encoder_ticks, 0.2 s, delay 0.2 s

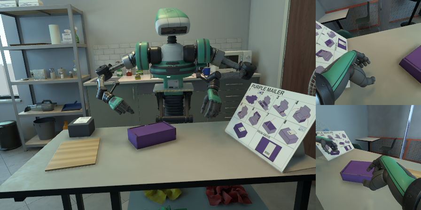R joints -16 70 -1 110 134 -37 -38, 412 -233 135, -4 71 -70, 89 35 30, 17, tips 15 24 124, 15 68 125, 6 44 75, -10 40 66, -21 39 60. L joints 24 66 -40 132 33 -61 86, 434 164 123, 7 -42 -90, -96 -28 5, 46, tips 15 -17 124, 21 -78 126, 4 -77 125, -12 -78 121, -27 -79 109. Torso joints 284. Base. Camera 1497 8 456, -96 -8 -25, -7 100 -5
1870,2842,2041,3295,3576,1623,1614,17,15,24,124,15,68,125,6,44,75,-10,40,66,-21,39,60,2316,2798,1596,3549,2418,1359,3025,46,15,-17,124,21,-78,126,4,-77,125,-12,-78,121,-27,-79,109,284,0,0,2048

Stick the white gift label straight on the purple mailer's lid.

1627,2654,2341,3274,3592,1532,1463,17,15,25,124,15,69,125,6,44,74,-11,40,66,-20,39,60,2316,2797,1595,3548,2417,1359,3025,46,14,-17,124,21,-77,126,4,-77,125,-12,-78,121,-27,-80,109,285,0,0,2048
